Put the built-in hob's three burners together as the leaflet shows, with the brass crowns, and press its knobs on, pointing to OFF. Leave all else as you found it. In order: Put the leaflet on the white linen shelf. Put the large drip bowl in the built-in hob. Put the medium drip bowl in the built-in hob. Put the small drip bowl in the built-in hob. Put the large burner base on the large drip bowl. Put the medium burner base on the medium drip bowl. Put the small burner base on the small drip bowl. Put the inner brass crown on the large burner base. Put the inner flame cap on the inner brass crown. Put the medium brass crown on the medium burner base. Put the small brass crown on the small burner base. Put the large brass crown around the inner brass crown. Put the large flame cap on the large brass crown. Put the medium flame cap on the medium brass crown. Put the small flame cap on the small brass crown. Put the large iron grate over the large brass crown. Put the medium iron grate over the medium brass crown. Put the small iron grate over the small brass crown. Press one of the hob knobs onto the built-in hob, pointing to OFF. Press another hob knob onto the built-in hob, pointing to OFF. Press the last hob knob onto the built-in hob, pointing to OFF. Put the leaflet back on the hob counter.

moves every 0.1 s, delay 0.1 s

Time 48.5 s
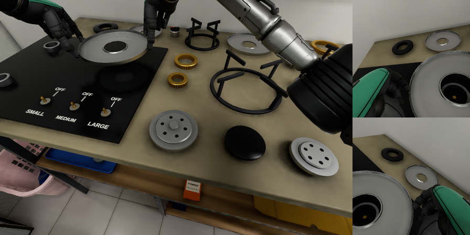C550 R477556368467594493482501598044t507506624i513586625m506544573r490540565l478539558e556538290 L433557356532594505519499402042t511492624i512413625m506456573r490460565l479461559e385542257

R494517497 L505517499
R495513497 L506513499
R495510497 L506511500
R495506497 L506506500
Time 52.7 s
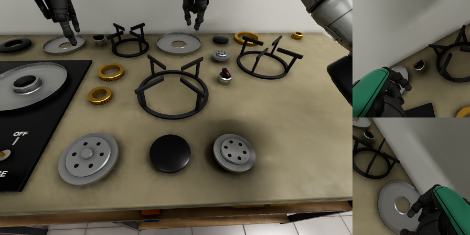C550 R512546377500600500447500585011t515528625i515565626m506543574r490540566l479539560e566528290 L432547359501600499526498404044t515494625i515413625m506456574r490460566l479461560e395533270

R502500500
hold
hold
hold
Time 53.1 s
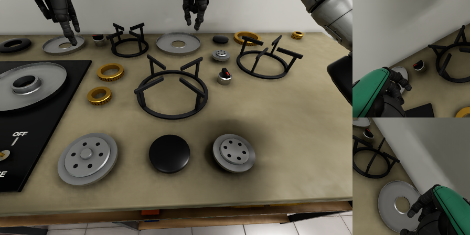C550 R512546377500600500447500585011t515528625i515565626m506543574r490540566l479539560e566528290 L432547359501600499526498404044t515494625i515413625m506456574r490460566l479461560e395533270

R501510501
R502523503
R503535505
R502539505500500499500
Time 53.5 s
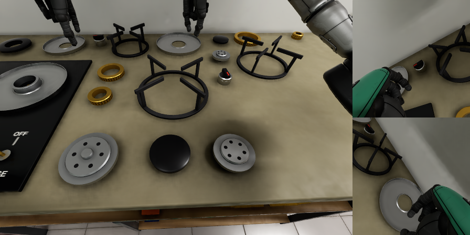C550 R513555378500600500447500585011t515528625i515565626m506543574r490540566l479539560e567533290 L432547359501600499526498404044t515494625i515413625m506456574r490460566l479461560e395533270

R501536503
R501528500
R504517493501501500500
R508508488
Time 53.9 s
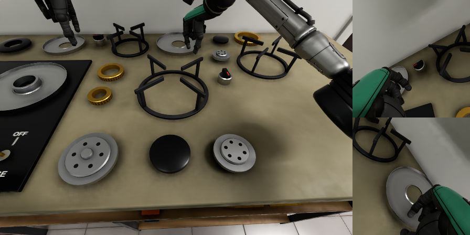C550 R514567378501600500448500585011t515528625i515565626m506543574r490540566l479539560e569540288 L432547359501600499526498404044t515494625i515413625m506456574r490460566l479461560e395533270

R510502484500500500500
R511501482
R512502482i500497499e523504492
R511502483i500496499
